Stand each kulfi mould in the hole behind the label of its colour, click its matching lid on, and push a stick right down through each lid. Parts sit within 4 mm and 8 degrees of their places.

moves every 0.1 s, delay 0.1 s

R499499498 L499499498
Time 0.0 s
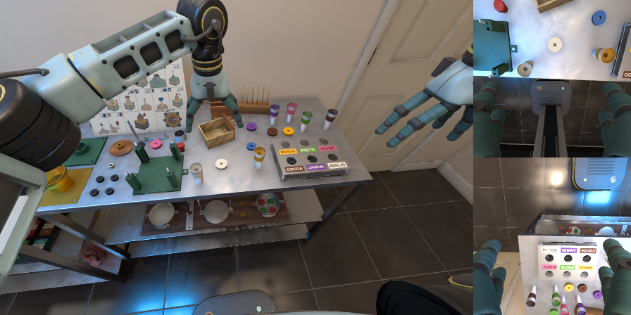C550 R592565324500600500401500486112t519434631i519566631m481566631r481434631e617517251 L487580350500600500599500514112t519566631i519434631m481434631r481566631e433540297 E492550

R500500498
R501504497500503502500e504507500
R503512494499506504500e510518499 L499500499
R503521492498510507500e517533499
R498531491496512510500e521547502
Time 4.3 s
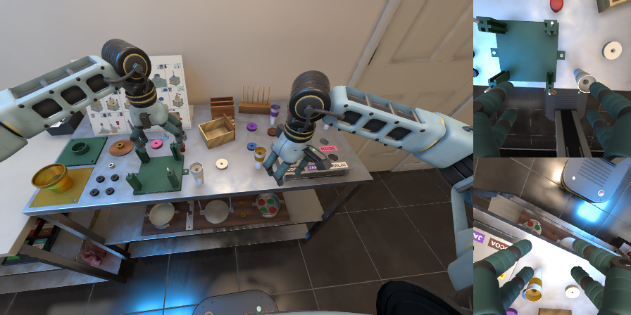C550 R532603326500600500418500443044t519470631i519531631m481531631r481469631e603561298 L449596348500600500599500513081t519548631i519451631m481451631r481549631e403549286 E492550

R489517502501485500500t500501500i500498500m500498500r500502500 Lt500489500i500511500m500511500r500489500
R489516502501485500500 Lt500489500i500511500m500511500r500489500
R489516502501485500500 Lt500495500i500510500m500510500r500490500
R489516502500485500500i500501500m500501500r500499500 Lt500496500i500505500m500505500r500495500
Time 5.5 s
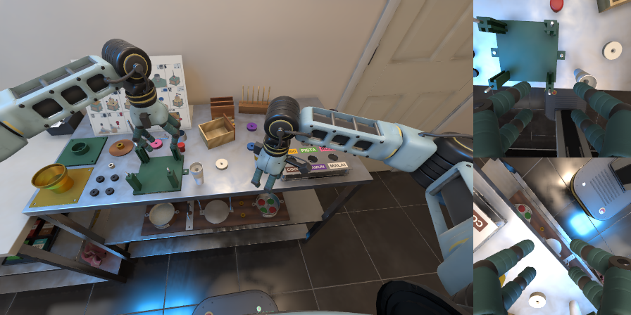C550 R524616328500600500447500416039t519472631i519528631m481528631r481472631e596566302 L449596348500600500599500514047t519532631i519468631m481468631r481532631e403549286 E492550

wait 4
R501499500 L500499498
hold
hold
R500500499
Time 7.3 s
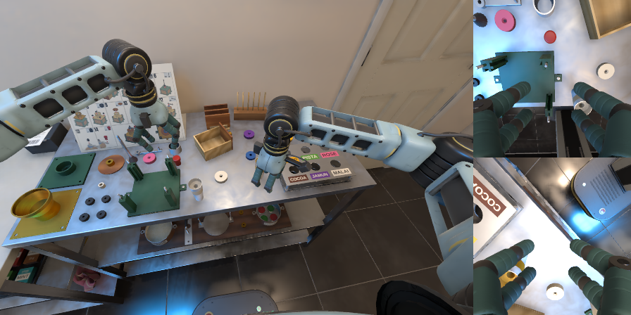C550 R524616329500600500447500415039t519472631i519528631m481528631r481472631e596566303 L448596348500600500599500514048t519532631i519468631m481468631r481532631e403549287 E492550

L501498496 B546521469
B540519473
B531515480
B519510487
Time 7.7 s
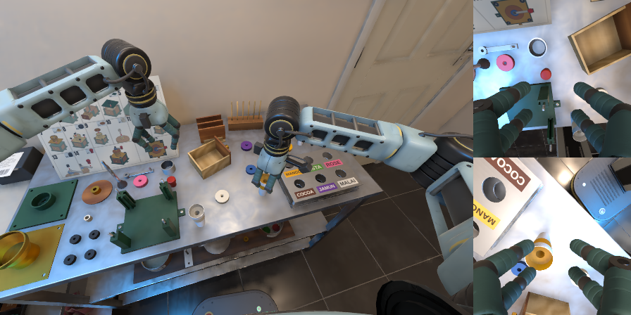C550 R524616328500600500447500415039t519472631i519528631m481528631r481472631e596566302 L449596347500600500599500514048t519532631i519468631m481468631r481532631e403549285 E492550

B508504494
hold
hold
hold
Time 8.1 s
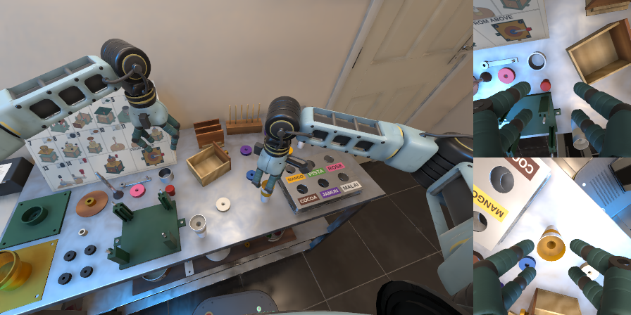C550 R524616328500600500447500415039t519472631i519528631m481528631r481472631e597566301 L449596346500600500599500514048t519532631i519468631m481468631r481532631e403549285 E492550

hold
hold
hold
hold
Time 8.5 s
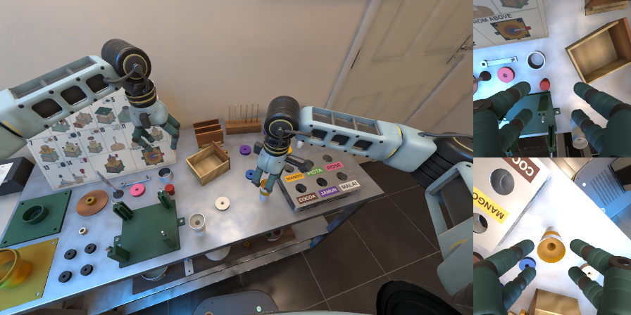C550 R524616329500600500447500415039t519472631i519528631m481528631r481472631e596566302 L448596347500600500599500514048t519532631i519468631m481468631r481532631e403549286 E492550

hold
R501509499
R501518500
R501525500
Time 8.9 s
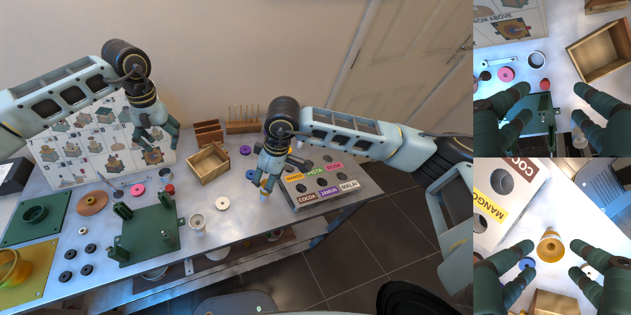C550 R524616329500600500447500415039t519472631i519528631m481528631r481472631e596566302 L448596347500600500599500514048t519532631i519468631m481468631r481532631e402549286 E492550

R501524499t500506500i500494500m500494500r500506500 L500500499
R500518498t500512500i500488500m500488500r500512500
R500511498t500512500i500488500m500488500r500512500
Rt500502499i500498499m500498499r500502499
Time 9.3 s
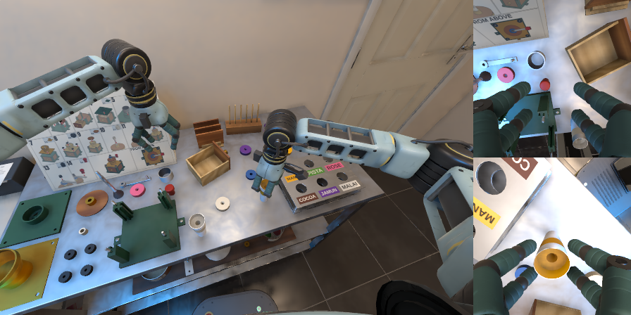C550 R524624329500600500447500415030t519477631i519523631m481523631r481477631e596569301 L448596347500600500599500514048t519532631i519468631m481468631r481532631e403549286 E492550

Rt500504498i500493498m500493498r500507498
Rt500508496i500488495m500487495r500512495
Rt500510496i500484494m500484494r500516494
Rt500509497i500486495r500514495
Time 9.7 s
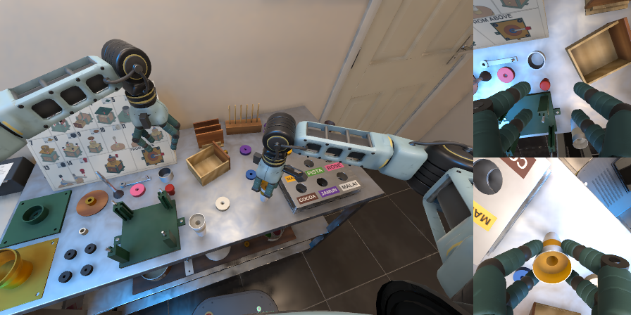C550 R524626329500600500447500415018t519483630i519517630m481517630r481483630e596570301 L448596347500600500599500514048t519532631i519468631m481468631r481532631e403549286 E492550

Rm500487495
R501490500
R503474502
R510459509
R520452519
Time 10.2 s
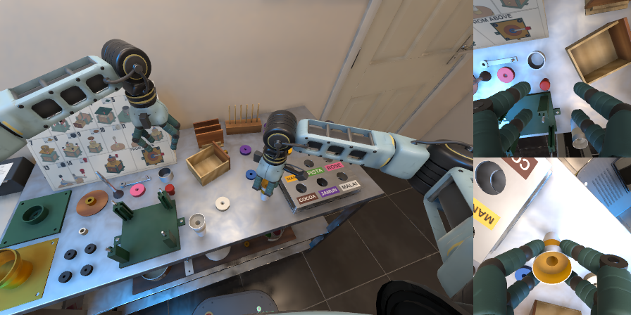C550 R525623329500600500447500415016t519484630i519516630m481516630r481483630e596569301 L448596347500600500599500514048t519532631i519468631m481468631r481532631e403549286 E492550

R531453530
R540460538
R543472541
R543484541
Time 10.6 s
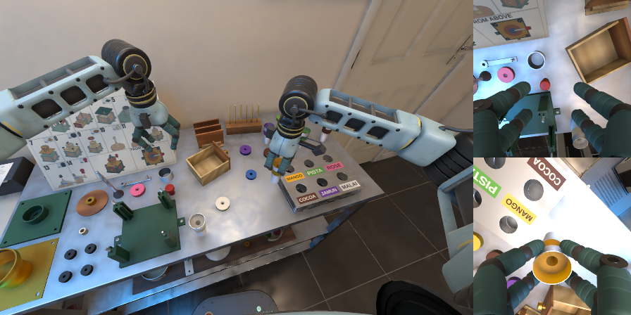C550 R534607338500600500447500415016t519484630i519516630m481516630r481484630e600562300 L448596347500600500599500514048t519532631i519468631m481468631r481532631e403549286 E492550

R536498534
R525513523
R513518512
R505514504
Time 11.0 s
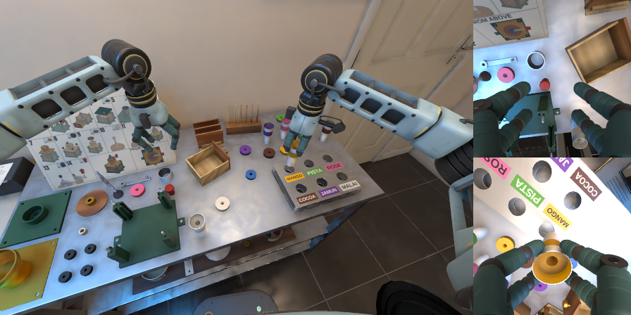C550 R546605350499600499447499415016t519484630i519516630m481516630r481483630e602561299 L448596347500600500599500514048t519532631i519468631m481468631r481532631e402549286 E492550

R501506500
hold
hold
hold
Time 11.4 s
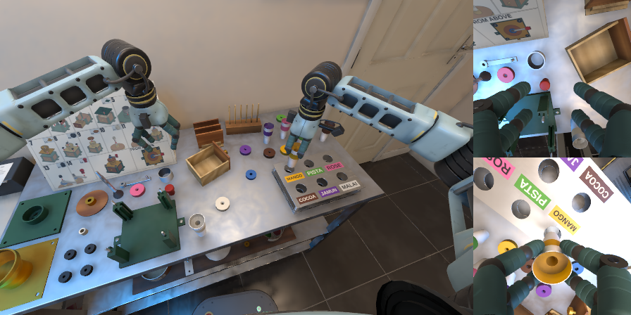C550 R548609351500600500447500415016t519484630i519516630m481516630r481484630e602562298 L448596347500600500599500514048t519532631i519468631m481468631r481532631e402549286 E492550

R499509499
R499518499499500501500
R499528499
R500531499
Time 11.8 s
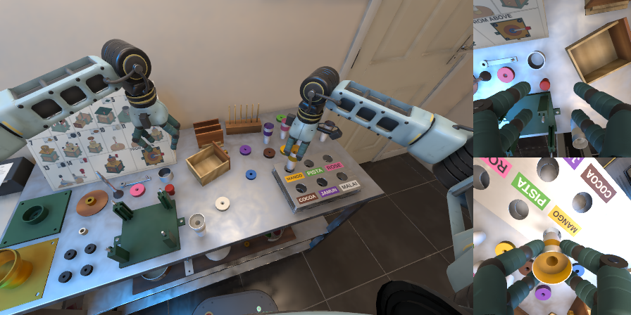C550 R548613351500600499447499415016t519484630i519516630m481516630r481484630e602563298 L448596347500600500599500514048t519532631i519468631m481468631r481532631e402549286 E492550

R500530499
R500526499t499505498i500490496m500490496r500510496
R499517499t500502500i500497499m500497499r500503499
R499509499t500499500i500501500m500501500r500499500
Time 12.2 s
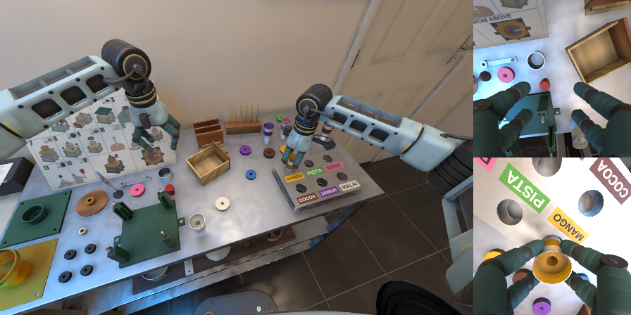C550 R548623352499600499447498415016t519484630i519516630m481517630r481483630e602566298 L448596347500600500599500514048t519532631i519468631m481468631r481532631e402549286 E492550

Rt500497500i500503500m500503500r500497500
Rt500495500i500505500m500505500r500495500
Rt500490500i500510500m500510500r500490500
Rt500490501i500510501m500510501r500490501
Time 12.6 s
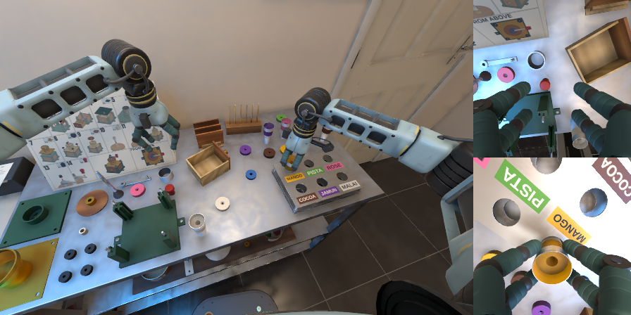C550 R547624352499600499447499415024t519480630i519520630m481521630r481479630e602567298 L448596347500600500599500514048t519532631i519468631m481468631r481532631e402549286 E492550

Rt500494501i500507501m500506501r500494501
hold
R500491498i500501500
R500478498
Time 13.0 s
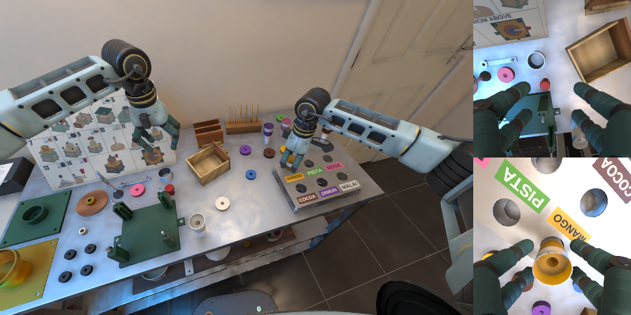C550 R547624352499600499447499415040t519472631i519528631m481528631r481472631e602567297 L448596347500600500599500514048t519532631i519468631m481468631r481532631e402549286 E492550

R502469504500493499500
R507470513499483497500
R512478523498473495500t500498500i500502500m500502500r500498500
R515486529498467493500
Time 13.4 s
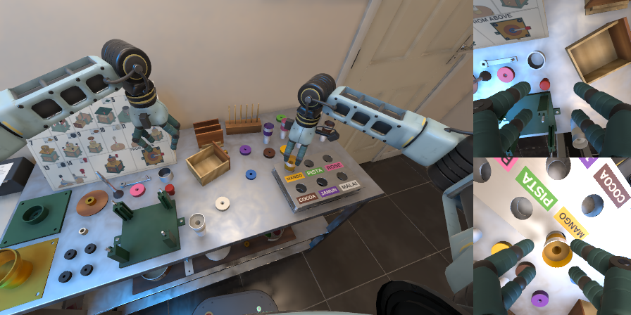C550 R549615354501600499457499410040t519472631i519528631m481528631r481472631e601564299 L448596347500600500599500514048t519532631i519468631m481468631r481532631e402549286 E492550

R517491533499464493500
R518493534500463492500
R518493534501463493500
R519494534502463492500
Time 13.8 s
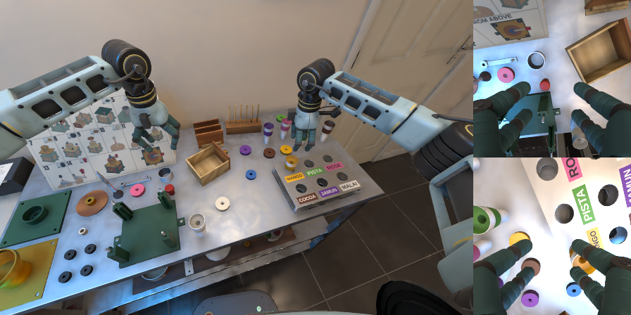C550 R555612365510600498497499400043t519470631i519530631m481530631r481470631e595562303 L448596347500600500599500514048t519532631i519468631m481468631r481532631e402549286 E492550

R518494534502463493500
R519494535503463493500
R519495535504463493500
R519497534505463494500
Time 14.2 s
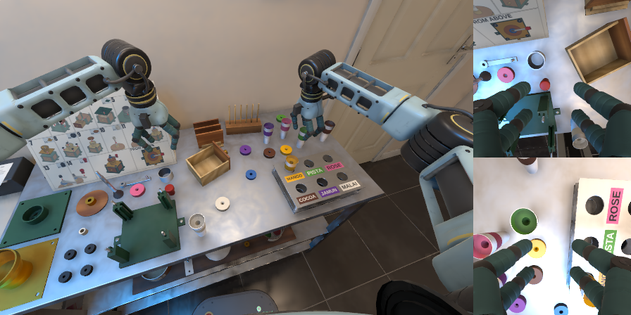C550 R561610378516599506540499408043t519470631i519530631m481530631r481470631e590559307 L448596347500600500599500514048t519532631i519468631m481468631r481532631e402549286 E492550

R517503529505466494500
R513510522505473496500
R508513513504482497500
R504510506
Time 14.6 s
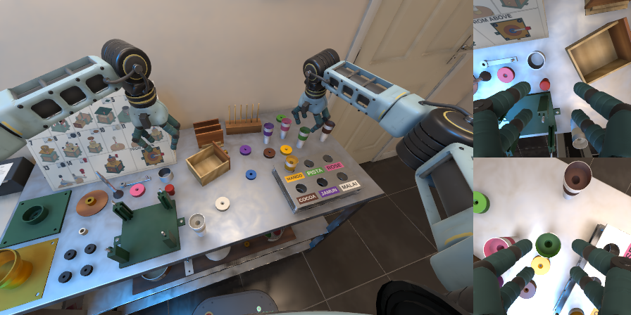C550 R567612388518597517570499429043t519470631i519530631m481530631r481470631e588558308 L448596347500600500599500514048t519532631i519468631m481468631r481532631e402549286 E492550

hold
R500501499501499500500
hold
hold
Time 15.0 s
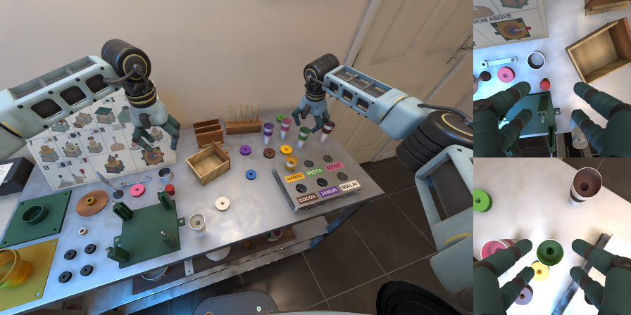C550 R568614389518597519574500433043t519470631i519530631m481530631r481470631e588559308 L448596347500600500599500514048t519532631i519468631m481468631r481532631e402549286 E492550

R499510500
R499520502
R499529501
R499529500t500506500i500494500m500494500r500506500
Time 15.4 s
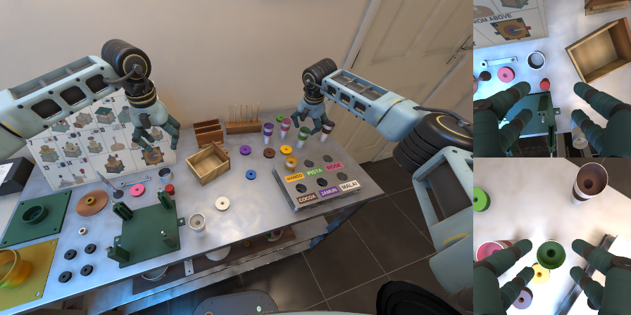C550 R567618390518597519574500433043t519470631i519530631m481530631r481470631e588560308 L448596347500600500599500514048t519532631i519468631m481468631r481532631e402549286 E492550

R499522499t500512500i500488500m500488500r500512500
R499512499t500512500i500488500m500488500r500512500
R500504498t500511500i500488500m500488500r500512500
Rt500503499i500495499m500495499r500505499
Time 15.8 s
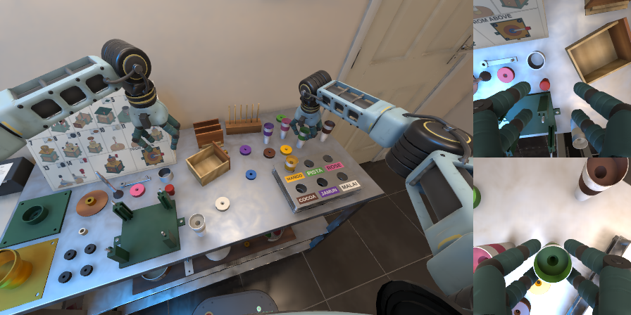C550 R567625390518597519574500433022t519481631i519520631m481520631r481480631e586564308 L448596347500600500599500514048t519532631i519468631m481468631r481532631e402549286 E492550

Rt499505497i500491496m500490496r500510496
R500500499t499509495i500485493m500484493r500515493
Ri500486494
Rt500508497
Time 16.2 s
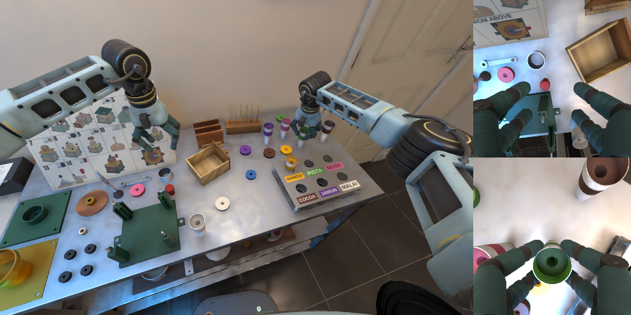C550 R567626390518597519574500433017t519484630i519516630m481517631r481483631e586564308 L448596347500600500599500514048t519532631i519468631m481468631r481532631e402549286 E492550

R500492497
R500479496500500501500
R500466489499500502500
R499457479498499502500
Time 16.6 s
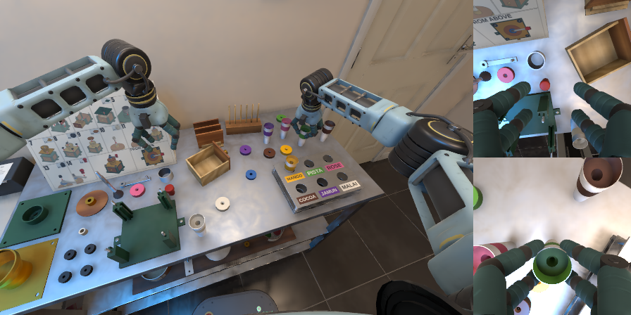C550 R567622389517597519574500433016t519484629i519516630m481517631r481483630e587563307 L448596347500600500599500514048t519532631i519468631m481468631r481532631e402549286 E492550

R499456467497500502500
R499460457497500502500e532484482
R499468449497500503500
R499475445497500503500
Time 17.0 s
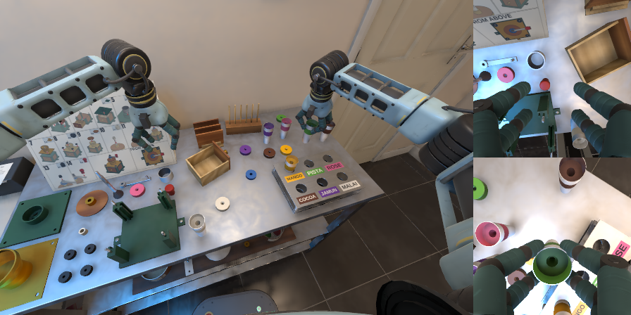C550 R567608379515597517574501433016t519484629i519516630m481517631r481483630e596558303 L448596347500600500599500514048t519532631i519468631m481468631r481532631e402549286 E492550

R499484445496500502500
R499493450496500502500
R499505461
R499516475
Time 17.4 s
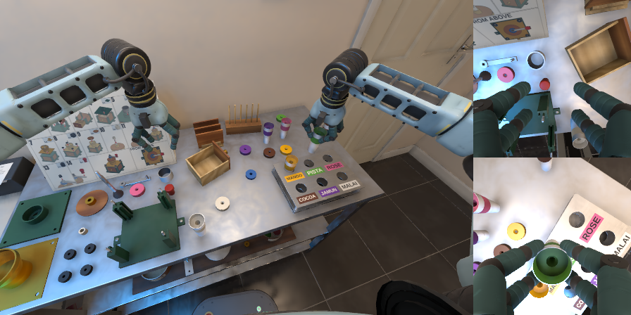C550 R566603361512598515574501433016t519484629i519516630m481517631r481483630e607555295 L448596347500600500599500514048t519532631i519468631m481468631r481532631e402549286 E492550

R499518487498500501500
R499513494
hold
hold
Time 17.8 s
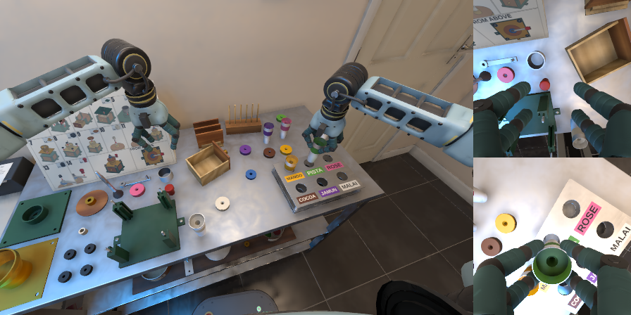C550 R566609357511599513574500433016t519484629i519516630m481517631r481483630e610557291 L448596347500600500599500514048t519532631i519468631m481468631r481532631e402549286 E492550

hold
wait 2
R499508500500500498500
R498517501501500497500
R498527501
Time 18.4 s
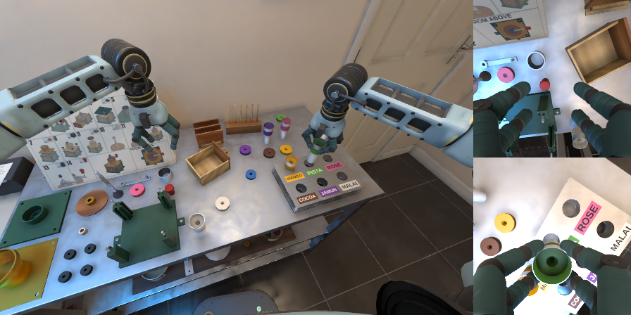C550 R566609357511599513574500433016t519484629i519516630m481517631r481483630e610557291 L448596347500600500599500514048t519532631i519468631m481468631r481532631e402549286 E492550

R499531500
R499530499
R500526498t500505499i500491497m500489496r500511496
R500517498t500502500i500497499m500496499r500504499
